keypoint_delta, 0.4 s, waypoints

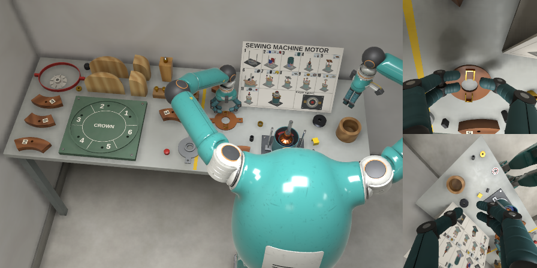R 552 1360 990, 0 100 0, -68 0 -73, 24, tips 0 -22 146, 12 20 147, -12 20 147. L 90 1640 1136, 0 100 -9, 100 0 0, 30, tips 0 24 130, 12 -23 130, -12 -23 130. Base. Camera 1668, -1 85 53, 100 1 0

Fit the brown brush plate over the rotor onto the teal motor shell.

R500500500503500503497500497t500500500i500500500m500500500 L500520499501500499501500499t500500500i500500500m500500500
